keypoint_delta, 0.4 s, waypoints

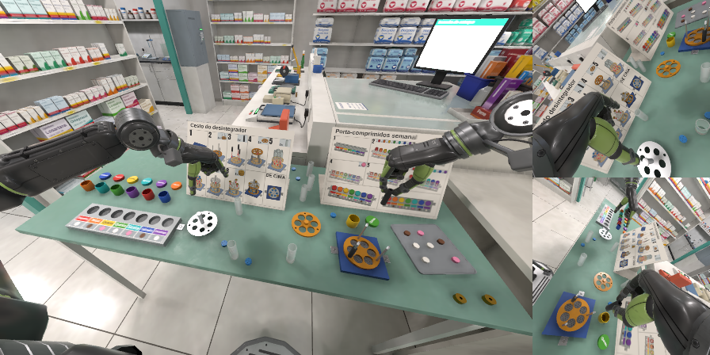R 305 305 308, 0 100 0, -90 0 43, 1, tips 16 36 124, 16 59 125, 6 45 63, -10 42 56, -22 41 51. L -165 351 385, 0 100 0, -72 0 -69, 65, tips 15 7 124, 15 -101 125, 6 -43 74, -10 -40 66, -21 -39 59. Base. Camera 553, 0 65 76, 100 0 0

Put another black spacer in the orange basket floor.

R496586501496499502504499498t502510497i501490496m500500500r500500500l501499501 L500500501504500502497500496t500500500i500499499m500500500r500500500l501500500 B500500500
